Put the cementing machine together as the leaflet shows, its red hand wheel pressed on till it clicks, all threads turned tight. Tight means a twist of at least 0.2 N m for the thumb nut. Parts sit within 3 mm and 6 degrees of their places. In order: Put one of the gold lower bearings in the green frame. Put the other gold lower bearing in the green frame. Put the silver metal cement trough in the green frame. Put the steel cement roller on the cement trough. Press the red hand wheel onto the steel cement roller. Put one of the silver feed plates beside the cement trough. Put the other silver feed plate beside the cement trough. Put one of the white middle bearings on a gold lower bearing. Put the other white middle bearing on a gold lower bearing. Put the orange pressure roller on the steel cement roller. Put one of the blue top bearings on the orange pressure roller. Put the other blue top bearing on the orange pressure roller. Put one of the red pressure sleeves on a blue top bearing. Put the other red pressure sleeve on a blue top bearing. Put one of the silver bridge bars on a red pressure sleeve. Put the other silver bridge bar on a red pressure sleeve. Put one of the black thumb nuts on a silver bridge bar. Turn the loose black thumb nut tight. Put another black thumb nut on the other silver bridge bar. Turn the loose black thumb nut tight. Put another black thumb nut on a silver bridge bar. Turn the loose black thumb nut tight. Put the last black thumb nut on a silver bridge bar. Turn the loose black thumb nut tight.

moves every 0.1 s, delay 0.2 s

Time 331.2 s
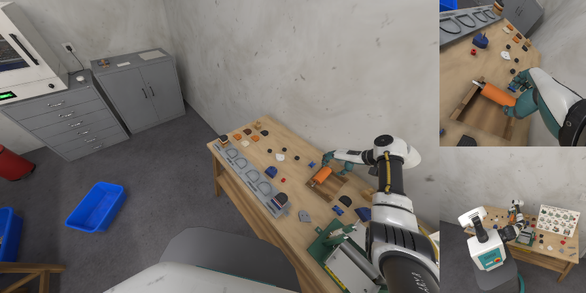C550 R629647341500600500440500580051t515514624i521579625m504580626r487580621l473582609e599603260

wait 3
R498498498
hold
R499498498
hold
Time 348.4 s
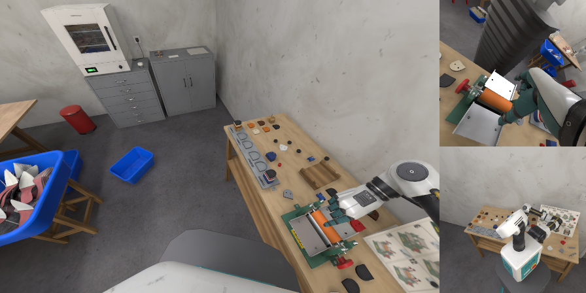C549 R601634286501600498406500467071t515488623i516603625m506544576r490539571l478538564e618588220

hold
Rr500500498 B503501508
Rr500500499 B508503524
B514506542
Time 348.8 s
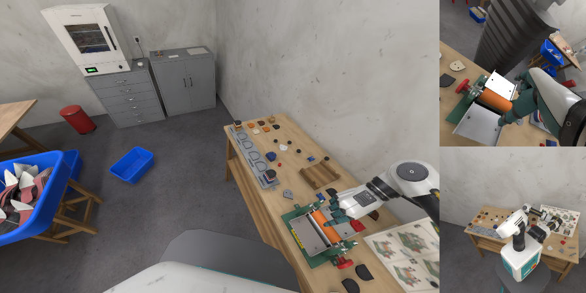C549 R601634286501600498406500467071t515488623i516603625m506544574r490540567l479539560e618588221

R499499504 B519508555
B521508561
B521508560
B518507551
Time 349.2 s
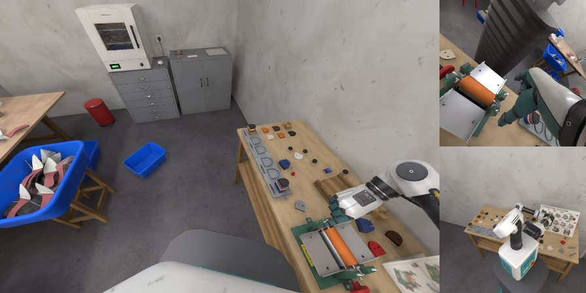C549 R601634286501600498406500467071t515488623i516603625m506544574r490540566l479539560e617589221

B512505535
B505502517
hold
hold
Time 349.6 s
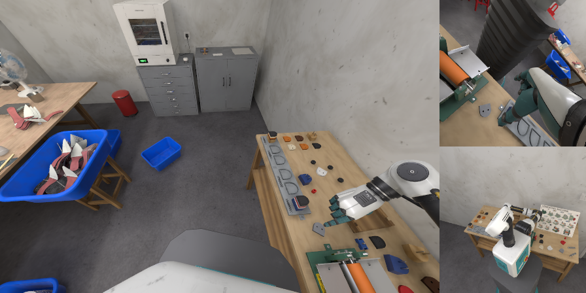C549 R601634285501600498406500467071t515488623i516603625m506544574r490540566l479539560e618587218

hold
hold
hold
hold
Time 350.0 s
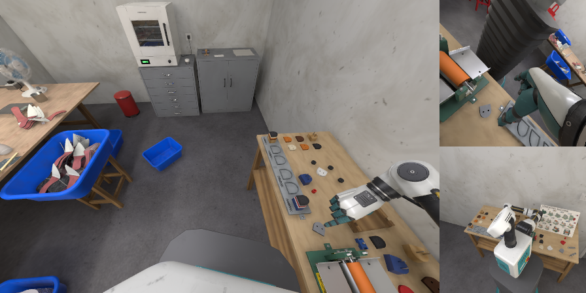C549 R601634286501600498406500467071t515488623i516603625m506544574r490540566l479539560e618588221

hold
hold
R517510494500504500500t500505501i500495501
R535521490500507500500t500512502i500488501
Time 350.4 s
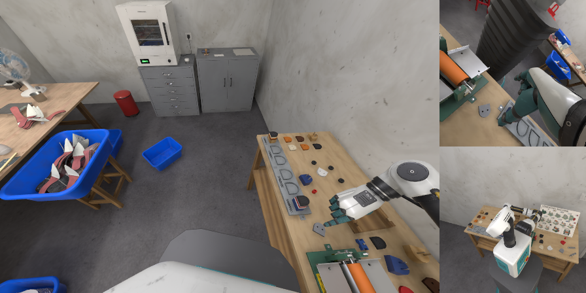C549 R601634286501600498406500467071t515488623i516603625m506544574r490540566l479539560e618588220

R547529487501510500500t500515501i500488500
R548529487501510500500t500513500
R548529486501510500500t500510500i500492499
R547528487501510499500t499512500i499488500
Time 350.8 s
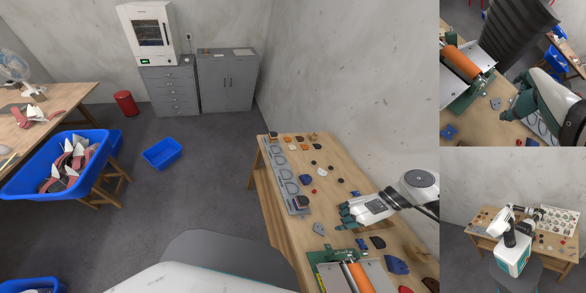C549 R616644282500600499402500478049t515503625i516590625m506544574r490540566l479539560e620582216

R545527487501510499500t500513500i500487500
R543526488500509499500t500511500i500489500
R538523489500508499500t500508500i500495500
R531519491500506499500t500501500i500497500
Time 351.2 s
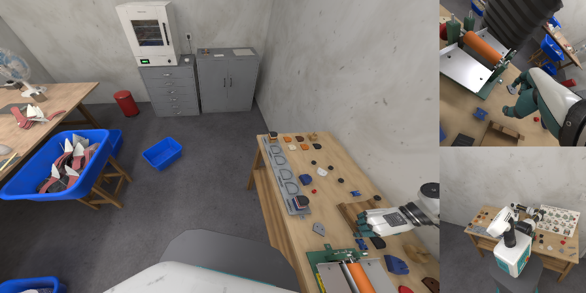C549 R634655276500600500400500491029t515516625i515576625m506544574r490540566l479539560e618587218

R522514493500505499500t500502500
R514509495500503500500t500502499i500495499l500500499
R507504498t501511498i501487498m500500497r500500497l500500498
R503500499500501499500t500504499i500496499m500500499r500500499l500500499
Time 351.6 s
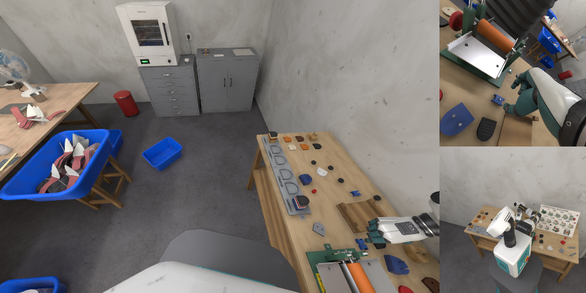C549 R644662273499600500400499499024t515520624i515573625m506544574r490540566l479539560e615593223

Rt500498501i500504501m500500501l500500501
Ri499508501m500500502r500500501
Rr500500501l500500501
hold
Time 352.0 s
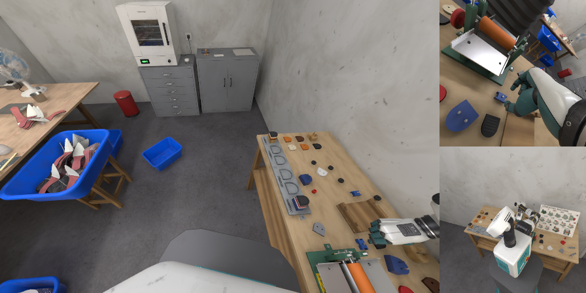C549 R646662273500600500400500499021t515522624i516572625m506544574r490540565l479539559e615593224

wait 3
R498498500
hold
hold
R495512495500498500500
R492525492500497500500
R492531493
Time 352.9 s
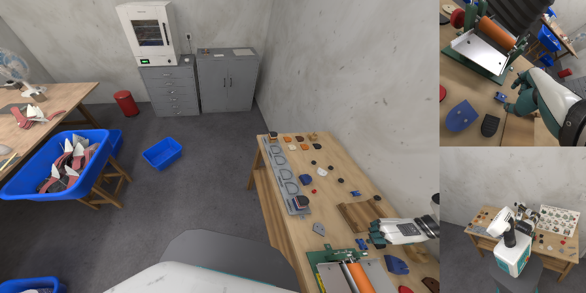C549 R645664273500600500400500499023t515520625i515573625m506544574r490540566l479539560e615594224

R496526497
R498520499
R499514499
R499507500
